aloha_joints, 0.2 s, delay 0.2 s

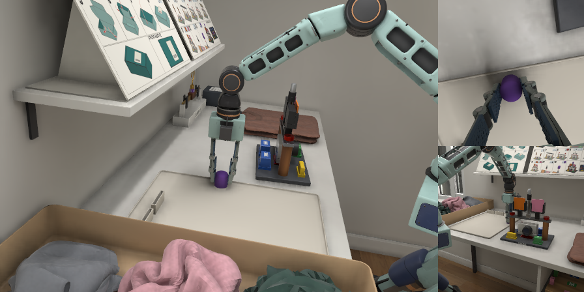R joints -4 52 22 81 -22 52 92, 589 177 41, 0 0 -100, -87 -50 0, 36. Torso joints 336. Base. Camera 81 995 530, 50 -78 -38, -82 -57 9
[-0.062, 0.900, 0.389, 1.405, -0.386, 0.909, 1.604, 0.26, 0.336, 0.000, 0.000, 0.000]

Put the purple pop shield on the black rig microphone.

[0.004, 0.794, 0.435, 1.439, -0.368, 0.987, 1.568, 0.19, 0.338, 0.000, 0.000, 0.000]
